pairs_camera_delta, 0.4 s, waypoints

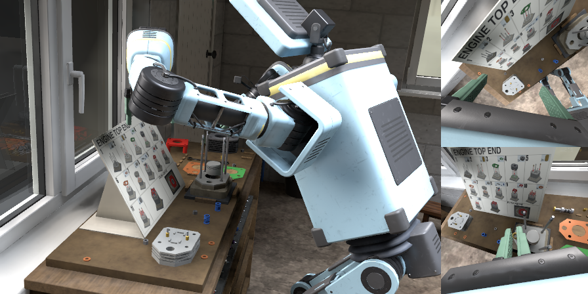R 16 -66 1566, -73 68 3, -25 -30 92, 10. L -188 -75 1301, -6 95 29, 91 -6 40, 110. Base. Camera 665, 7 -95 -29

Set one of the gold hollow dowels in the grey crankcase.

R: position x=-7 y=+106 z=+33 rotation rx=+0.0 ry=+0.5 rz=+0.1 grip=-10 | L: position x=+0 y=+0 z=+0 | base forward=+0 left=+0 turn_left=+0.0
